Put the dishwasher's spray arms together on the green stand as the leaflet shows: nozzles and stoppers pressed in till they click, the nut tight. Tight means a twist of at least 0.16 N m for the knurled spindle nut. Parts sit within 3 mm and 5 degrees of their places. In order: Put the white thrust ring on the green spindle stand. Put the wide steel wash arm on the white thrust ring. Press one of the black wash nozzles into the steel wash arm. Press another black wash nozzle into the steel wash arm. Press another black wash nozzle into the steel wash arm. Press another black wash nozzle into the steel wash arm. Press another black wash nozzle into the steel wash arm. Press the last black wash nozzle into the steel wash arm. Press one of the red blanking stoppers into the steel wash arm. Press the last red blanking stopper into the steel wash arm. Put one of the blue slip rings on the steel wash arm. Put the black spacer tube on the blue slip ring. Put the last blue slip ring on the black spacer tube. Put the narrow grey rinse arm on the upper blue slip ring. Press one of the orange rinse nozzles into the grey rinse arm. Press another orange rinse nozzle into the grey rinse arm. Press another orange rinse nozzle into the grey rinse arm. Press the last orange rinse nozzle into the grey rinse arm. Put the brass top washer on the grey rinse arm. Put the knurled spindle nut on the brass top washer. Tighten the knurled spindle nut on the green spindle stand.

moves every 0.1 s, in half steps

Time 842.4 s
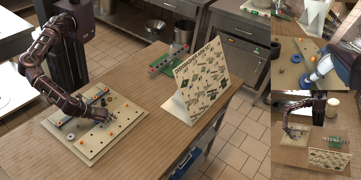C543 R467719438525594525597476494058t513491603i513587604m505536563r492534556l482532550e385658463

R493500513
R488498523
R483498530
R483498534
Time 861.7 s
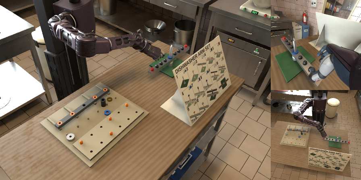C543 R529691528518587546595496470027t513512591i513567591m505536562r492534556l482533550e447642477

R413478425499486502500e396476442
R413484425499486502500e395480451
R415490424499488502500
R415496424499488502500
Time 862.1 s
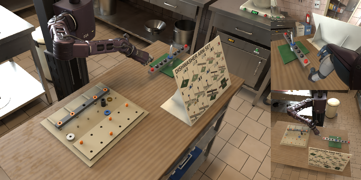C543 R511688512514587547597496478027t513512591i513567591m505536562r492534556l482533550e426638467

R415504424499488502500
R413510425499488502500
R415518424499488502500
R416524425499486502500
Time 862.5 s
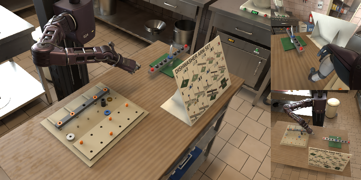C543 R494691496510587547599497486027t513512591i513567591m505536562r492534556l482533550e405643462

R418530426500488500500e407532499
R419534427498488499500
R419538427497488500500
R418540426499488502500
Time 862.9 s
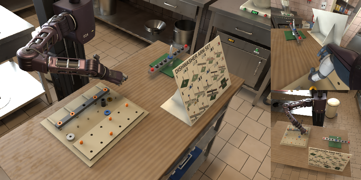C543 R477698481506588548600496494027t513512591i513567591m505536562r492534556l482533550e387650463

R421540428499488502500
R421540431497488500500
R435540443497490500500
R455542460
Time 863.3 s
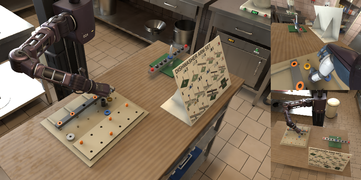C543 R463706469503588547600496501027t513512591i513567591m505536562r492534556l482533550e377653465

R476536478499496502500
hold
hold
hold
hold
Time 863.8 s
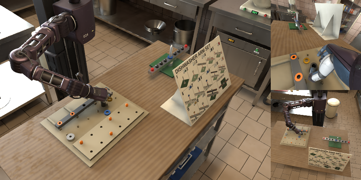C543 R461709466502588547600497502027t513512591i513567591m505536562r492534556l482533550e377654465

R500500503
hold
R502500504
R503500502
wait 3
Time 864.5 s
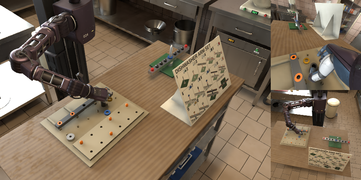C543 R461710466502588547600497502027t513512591i513567591m505536562r492534556l482533550e377654465

R500518503
R500536503
R500542503
R500534503
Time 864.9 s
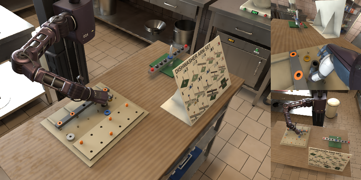C543 R461715467502588547600497502027t513512591i513567591m505536562r492534556l482533550e379656465

R500518503
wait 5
R502498501
hold
hold
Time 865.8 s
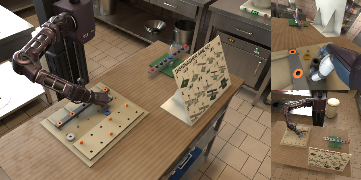C543 R461717467502588547600497502027t513512591i513567591m505536562r492534556l482533550e379656465

hold
Rt501505500i501495500
hold
Ri501495500
Ri500495500
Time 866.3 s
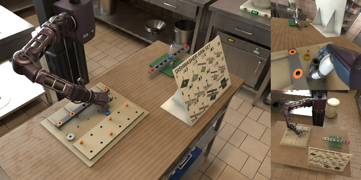C543 R461717467502588547600497502019t514517591i514561591m505536562r492534556l482533550e379656465

Ri500495500
Rt500502499i500495500
Rt500504499i500495500
Rt500504500i500495500
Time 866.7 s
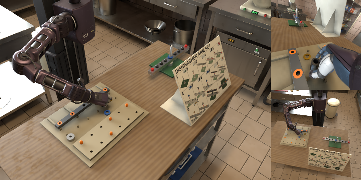C543 R461717467502588547600497502013t514520590i514555592m505536562r492534556l482533550e379656465

Rt501504500i501495500
Rt500499500i500499499
Rt500502499i501497498m500500499r500500499l500500499
Rt500505498i501495497m500500497r500500497l501500498
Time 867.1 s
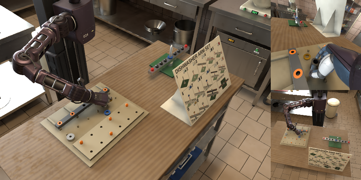C543 R461717467502588547600497502012t514520590i515554591m505536562r492534555l482533550e379656465

R499488502t500507498i501494498
R499470502t500506498i501493498m500500497r500500498l501500498
R507452510t500506498i501492497m500500497r500500498l500500498
R521446522r500500498l500500498
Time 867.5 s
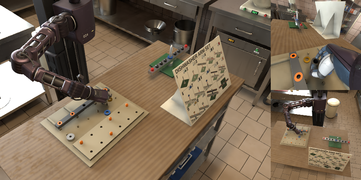C543 R462711467502588547600496502011t514522591i515554592m505537557r492534552l483533547e378655465

R542446540m500500497r500500498l500500498
R564456561
R580462577m500500498r500500498l500501498
R586466582501500498500
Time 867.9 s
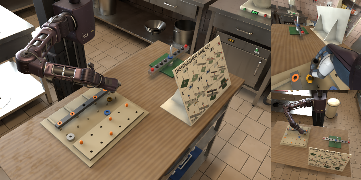C543 R475702480502588547600497502011t514522591i515554592m505537555r492534550l482533545e385653463

R585468581m500501498r499500498
R584468582
R584466582e592448499
R585466584r500501499l500501499
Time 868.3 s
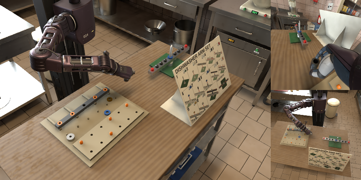C543 R492696495502588547600496502011t514522591i515554592m505537553r491534548l482534544e401649461

R585464581
R584468582
R584468582
R584466582e597458536
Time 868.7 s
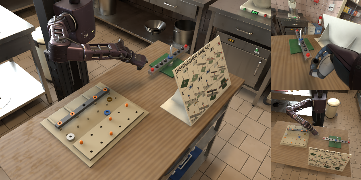C543 R509690511502588548600497502011t514522591i515554592m505538553r492535548l482535543e422640465

R584466582t500506497r500501499e596456545
R584466582
R584468582
R584468582
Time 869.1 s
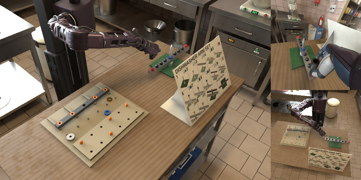C543 R526683527502588547600497502011t514522591i515554592m505538553r492536547l482535543e441633475

R584466582
R584466582e579488575
R584466582e578496581
R584468582e573502587
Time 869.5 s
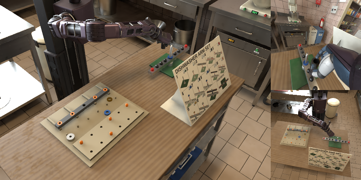C543 R543677544502588547600497502011t514522591i515554592m505538553r492536547l482535543e458631490

R577474575e566510587
R570482567
R548502547
R524522525
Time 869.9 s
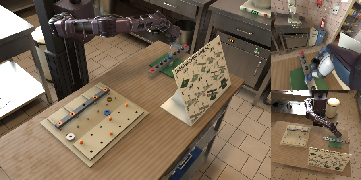C543 R556675555502588547600497502011t514522591i515554592m505538553r492536547l482535543e469634505

R507526507
R500516500
hold
hold
hold
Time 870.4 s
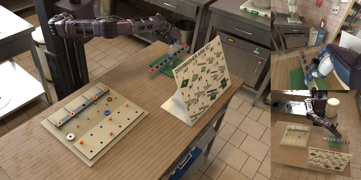C543 R556678555502588547600496502011t514522591i515554592m505538553r492536547l482535543e470637506

hold
hold
R496500502
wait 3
R500510500
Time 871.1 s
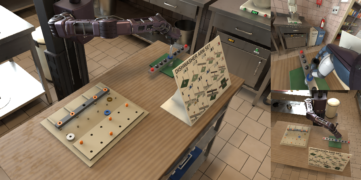C543 R556678555502588547600496502011t514522591i515554592m505538553r492536547l482535543e470636506

R498522499
R497530500
R498532503
R498532503
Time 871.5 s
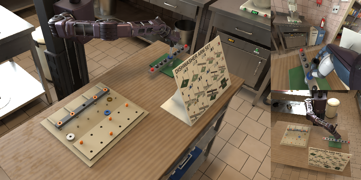C543 R556683555502588547600496502011t514522591i515554592m505538553r492536547l482535543e470639506

R499536502
R499548502e503518502
R499558502e508524506
R498560503e503530502
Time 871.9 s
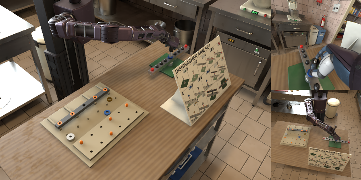C543 R556693555502588547600496502011t514522591i515554592m505538553r492536547l482535543e471643506

R499552502
R499542502
R499530502
R499516502
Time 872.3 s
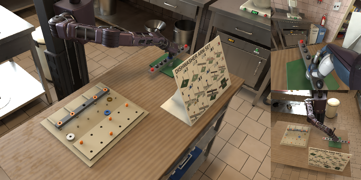C543 R556702555502588547600496502011t514522591i514554592m505538553r492536547l482535543e472649506

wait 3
R499502502
hold
hold
Rt499504498i501494498
Rt500501499i501498499
Rt500499500i500501500
Rt499496501i499503500
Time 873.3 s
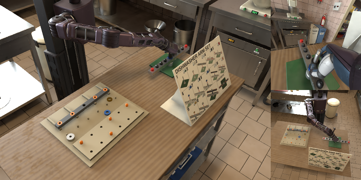C543 R556702555503588547600496502012t515522590i515555592m505538553r492536547l482535543e472649506

Rt499494500i499505500
Rt498485502i498518501m500499504r500500503l500500501
Rt499484509i498523511m500500505r500499503l500499504
Rt499481512i499523512m500500505r500500504
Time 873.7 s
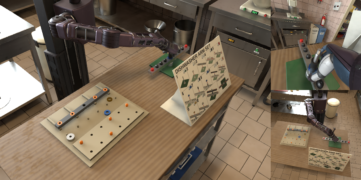C543 R556703555502588547600496502034t513508595i512573597m505537556r492535549l482534545e472650506

Rt502483509m500500505r500500503l500499502
Rt501488504i501504502r500500503l500500501
Rt499495501i500502500m500500503l500500501
Rt498498500i500502500r500500502
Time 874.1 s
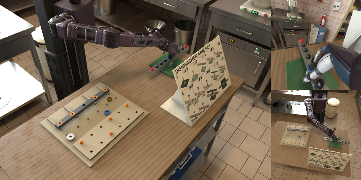C543 R556702555502588547600496502058t513491604i512587604m505537562r492535553l482533547e472650506

Rm500500501l500500501
Rl500500501
Rr500499501l500500501
Rr500499501l501499502
R499496502r500499501
R499482492
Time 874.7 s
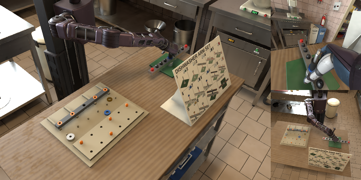C543 R556702555502588547600496502059t512490603i512587605m505537562r492534555l482532550e472649506

R497464483
R496454478
R493454475
R478464459
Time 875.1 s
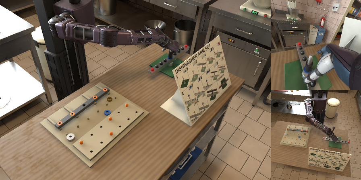C543 R555694550503588547600496502059t512490603i512587605m505537562r492534555l482532550e470646503

R459476444500500497500e460470439
R441492425501502496500e446474421
R430506415501502496500e436486417
R428516411501502496500e426498417
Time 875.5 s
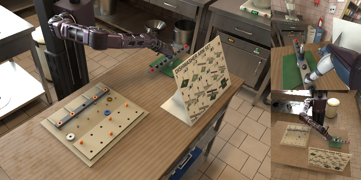C543 R543693534506588547600493501059t512490603i512587605m505537562r492534555l482532550e460641489

R428518411501502496500e423508422
R429518414501502496500e418514429
R427518413501502496500e413524432
R428516411501500496500e408528439
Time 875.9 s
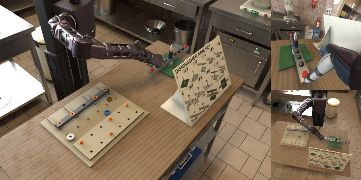C543 R529696516510587548599489499059t512490603i512587605m505537562r492534555l482532550e443643474

R428516411501500496500e410532447
R428516411501502496500e405538454
R428516411501502496500e406540462
R428518411501502496500e406538469
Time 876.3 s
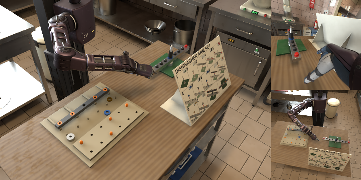C543 R515700498514586548599485497059t512490603i512587605m505537562r492534555l482532550e425650465

R429516414501502496500
R430516413501502496500
R430516413501502496500
R428518411501502496500
